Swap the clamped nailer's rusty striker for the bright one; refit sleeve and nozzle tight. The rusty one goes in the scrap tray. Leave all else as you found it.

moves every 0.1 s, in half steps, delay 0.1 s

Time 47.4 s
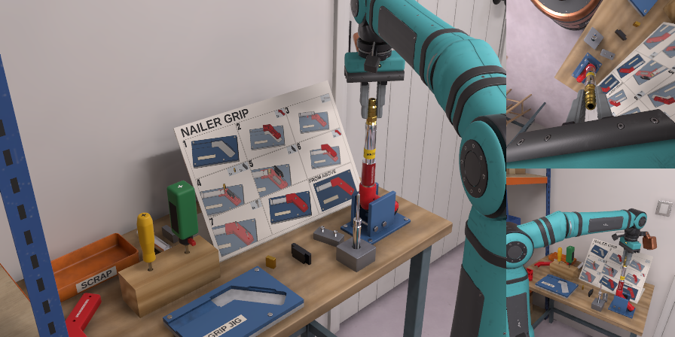C529 R554641553500600500404500470018

R500498498500348500500
R501498498500348500500
R501498498500348500500
R500498497500350500500
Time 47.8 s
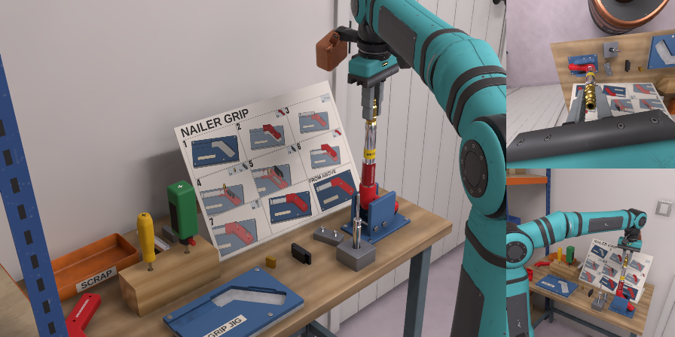C529 R554641553500600500455500411018

R501498497500350500500
R501498497500350500500
R502498498500348500500
R500498498500348500500
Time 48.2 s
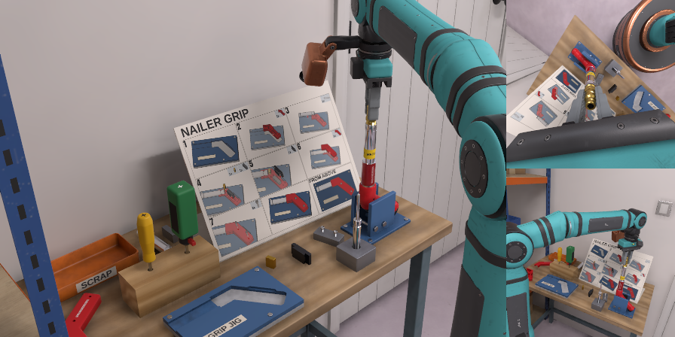C529 R554641553500600500523500403018

R500498498500348500500
R501498498500348500500
R500498497500348500500
R500496497500356500500
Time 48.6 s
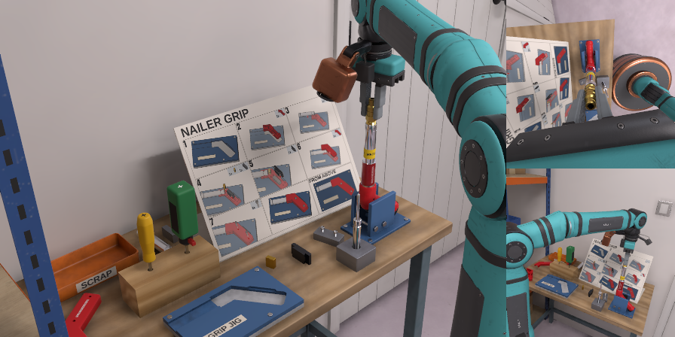C529 R554641553500600500587500450018

R501490497500394500500
R501484497500438500500
R502482498
hold
